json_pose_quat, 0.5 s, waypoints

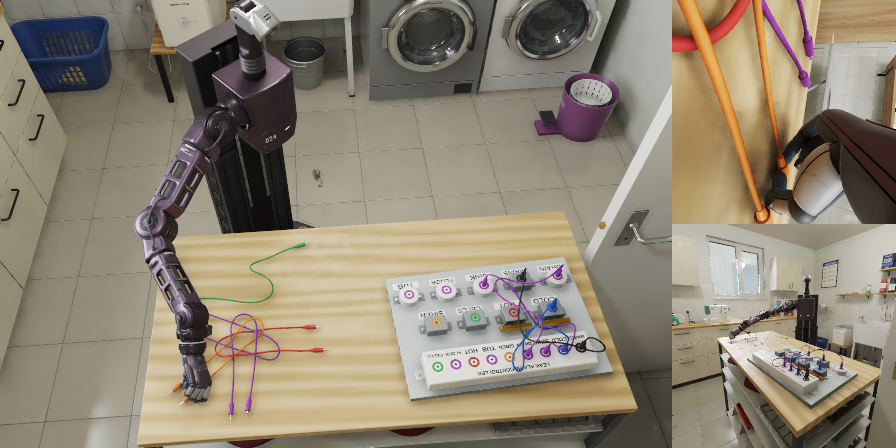R 507 -625 2, 3 -71 -70, 100 4 0, 4, tips 14 26 90, 15 49 92, 5 37 62, -8 34 56, -18 33 50. Base. Camera 1194 -721 1427, -46 40 -79, 68 73 -3
{"arm": {"position": [0.507, -0.625, 0.002], "rotation": [0.277, 0.639, 0.666, -0.268], "gripper": 0.004, "thumb": [0.014, 0.026, 0.090], "index": [0.015, 0.049, 0.092], "middle": [0.005, 0.037, 0.062], "ring": [-0.008, 0.034, 0.056], "little": [-0.018, 0.033, 0.050]}, "base": [0.000, 0.000, 0.000]}

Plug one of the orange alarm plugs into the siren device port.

{"arm": {"position": [0.506, -0.624, 0.020], "gripper": 0.000, "thumb": [0.016, 0.041, 0.083], "index": [0.018, 0.036, 0.084], "middle": [0.005, 0.037, 0.058], "ring": [-0.008, 0.034, 0.051], "little": [-0.017, 0.033, 0.046]}}
